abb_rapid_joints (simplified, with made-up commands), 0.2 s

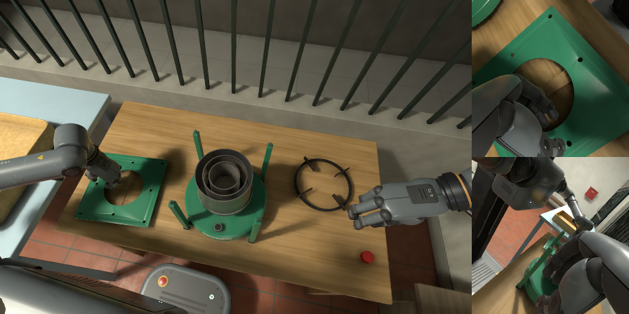R joints 2 95 18 88 150 -115 -81, 377 -436 1024, -11 23 -97, -23 94 25, 26, tips 16 26 123, 25 68 124, 6 68 125, -13 40 67. L joints 14 83 -30 137 76 -81 -27, 379 299 775, -8 55 -83, -11 82 56, 26, tips 17 -26 123, 25 -68 124, 6 -68 124, -13 -40 67. Torso joints 536. Base. Camera 180 -206 1520, 48 12 -87, 27 -96 1
T_ROB_R: MoveAbsJ [1.8,95.0,17.8,87.9,150.3,-114.9,-80.6], v10, fine, tool0;
T_ROB_R: g_MoveTo 25.5;
T_ROB_R: Set_thumb [16.5,25.8,123.3];
T_ROB_R: Set_index [25.4,67.8,124.1];
T_ROB_R: Set_middle [5.6,67.9,124.7];
T_ROB_R: Set_ring [-13.1,40.1,66.6];
T_ROB_L: MoveAbsJ [14.1,83.5,-29.8,137.5,75.8,-80.7,-27.2], v10, fine, tool0;
T_ROB_L: g_MoveTo 25.9;
T_ROB_L: Set_thumb [16.7,-25.7,123.3];
T_ROB_L: Set_index [25.5,-68.2,124.3];
T_ROB_L: Set_middle [5.6,-67.8,124.4];
T_ROB_L: Set_ring [-13.1,-40.3,66.6];
Set_torso [535.8];
Set_base [0.0,0.0,0.0];

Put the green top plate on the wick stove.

T_ROB_R: g_MoveTo 25.8;
T_ROB_R: Set_thumb [16.5,25.6,123.3];
T_ROB_R: Set_index [25.9,67.8,124.1];
T_ROB_R: Set_middle [5.6,67.9,124.5];
T_ROB_R: Set_ring [-13.1,39.9,66.2];
T_ROB_L: MoveAbsJ [13.6,81.8,-32.2,136.3,72.6,-79.8,-27.4], v100, fine, tool0;
T_ROB_L: Set_thumb [16.8,-25.4,123.1];
T_ROB_L: Set_index [25.8,-68.3,124.3];
T_ROB_L: Set_middle [5.6,-67.7,124.1];
T_ROB_L: Set_ring [-13.1,-40.3,66.7];
